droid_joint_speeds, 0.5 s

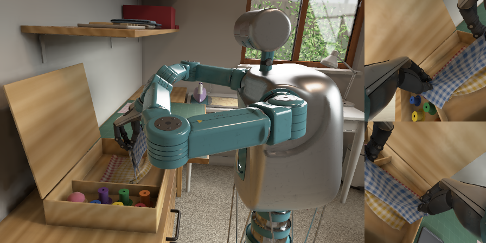R joints 103 31 -88 113 58 -86 80, 529 -87 160, -3 0 -100, 100 2 -3, 0, tips 16 38 125, 25 48 125, 8 49 126. L joints 93 31 -77 113 53 -95 78, 526 91 160, -3 0 -100, -100 -2 3, 0, tips 15 -37 125, 24 -48 125, 5 -48 126. Torso joints 236. Base. Camera 297 902 532, 6 -94 -32, -100 -8 4

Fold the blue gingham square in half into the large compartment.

[-0.06, -0.01, -0.03, -0.05, -0.06, 0.06, -0.01, 1.00, 0.000, 0.000, 0.000, 0.000, 0.000, 0.000, 0.000, 0.000, 0.000, -0.02, 0.01, -0.07, -0.05, -0.03, 0.10, 0.00, 1.00, 0.000, 0.000, 0.000, 0.000, 0.000, 0.000, 0.000, 0.000, 0.000, -0.002, 0.000, 0.000, 0.000]
